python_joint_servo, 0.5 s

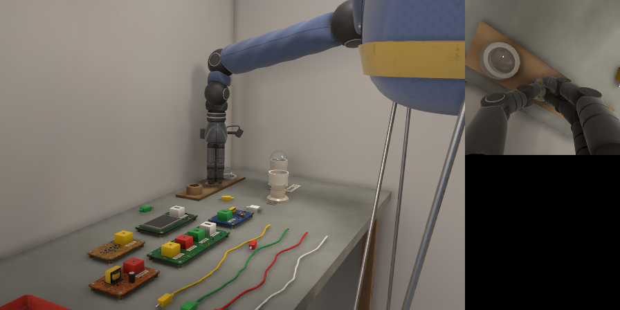R joints 36 64 -43 61 -76 -16 -35, 664 -806 34, 0 1 -100, -36 93 1, 2, tips 0 -13 176, 15 10 177, -15 13 179. Torso joints 902. Base. Camera 137 569 408, 32 -93 -20, -94 -33 2
arm.servo_j([0.636, 1.109, -0.759, 1.067, -1.325, -0.279, -0.611])
arm.gripper.move(0.002)
arm.move_thumb(0.000, -0.013, 0.176)
arm.move_index(0.015, 0.010, 0.177)
arm.move_middle(-0.015, 0.013, 0.179)
torso.move(0.902)
base.move(0.000, 0.000, 0.000)

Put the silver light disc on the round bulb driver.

arm.servo_j([0.615, 1.234, -0.789, 1.317, -1.307, -0.305, -0.868])
arm.gripper.move(0.000)
arm.move_thumb(0.000, -0.011, 0.176)
arm.move_index(0.015, 0.010, 0.178)
arm.move_middle(-0.015, 0.010, 0.178)
